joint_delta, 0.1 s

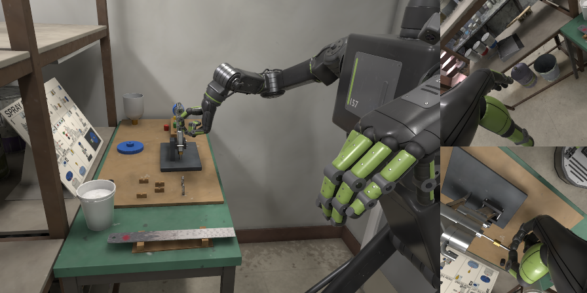R joints 37 58 -38 120 -136 86 50, 506 -317 173, 92 -10 -38, -38 2 -92, 0, tips 18 39 107, 20 52 108, 6 45 62, -10 42 56, -22 41 51. L joints 53 111 -31 130 98 -67 30, 334 386 351, 0 0 -100, -100 0 0, 96, tips 15 12 123, 21 -106 124, 4 -106 125, -13 -107 122, -28 -104 102. Torso joints 453. Base. Camera 559 648 534, -17 -90 -40, -98 17 4

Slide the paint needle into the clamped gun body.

R495508504496505490494500t501507496i501493495m500499501r500500500l501500501 B500500500
